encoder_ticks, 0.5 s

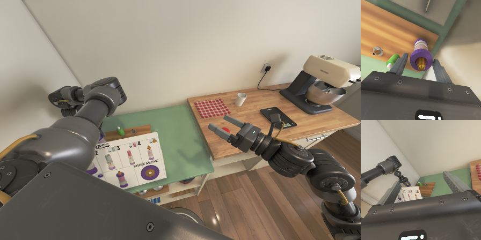R joints 35 31 -33 139 -43 -26 -86, 443 -14 1288, 42 90 -7, 84 -42 -34, 110. L joints 80 21 103 87 79 -9 -155, 348 643 1007, 0 0 -100, -67 74 0, 65. Torso joints 920. Camera 124 26 1615, 63 23 -74, 34 -94 0
2441,2399,1675,3626,1558,1756,1064,110,2956,2282,3225,3035,2952,1947,282,65,920

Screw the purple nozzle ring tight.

2442,2398,1675,3625,1558,1756,1064,110,3016,2302,3291,3053,2876,2003,920,65,920
